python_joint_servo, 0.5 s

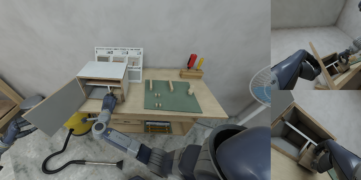R joints -29 25 -18 73 -78 -72 82, 596 -31 78, 69 -33 -64, 58 -27 77, 29, tips 14 25 124, 24 69 125, 6 68 126, -10 40 66, -22 39 59. L joints 56 66 -118 25 30 103 59, 537 339 114, 41 -86 -29, -13 26 -96, 8, tips 19 -34 124, 20 -55 125, 4 -59 127, -12 -50 122, -28 -52 109. Torso joints 581. Base. Head -20 43. Camera 111 -26 598, 69 -25 -68, -34 -94 0
right.servo_j([-0.515, 0.430, -0.307, 1.271, -1.359, -1.263, 1.437])
right.gripper.move(0.029)
right.move_thumb(0.014, 0.025, 0.124)
right.move_index(0.024, 0.069, 0.125)
right.move_middle(0.006, 0.068, 0.126)
right.move_ring(-0.010, 0.040, 0.066)
right.move_little(-0.022, 0.039, 0.059)
left.servo_j([0.973, 1.149, -2.053, 0.439, 0.522, 1.803, 1.037])
left.gripper.move(0.008)
left.move_thumb(0.019, -0.034, 0.124)
left.move_index(0.020, -0.055, 0.125)
left.move_middle(0.004, -0.059, 0.127)
left.move_ring(-0.012, -0.050, 0.122)
left.move_little(-0.028, -0.052, 0.109)
torso.move(0.581)
base.move(0.000, 0.000, 0.000)
head.move(-0.349, 0.749)

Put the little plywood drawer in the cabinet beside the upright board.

right.servo_j([-0.424, 0.519, -0.277, 1.141, -1.344, -1.128, 1.466])
right.move_thumb(0.015, 0.025, 0.124)
right.move_middle(0.006, 0.069, 0.126)
right.move_little(-0.021, 0.039, 0.060)
left.servo_j([0.965, 1.147, -2.052, 0.430, 0.520, 1.805, 1.030])
left.gripper.move(0.000)
left.move_thumb(0.010, -0.045, 0.120)
left.move_index(0.020, -0.049, 0.123)
left.move_middle(0.004, -0.049, 0.122)
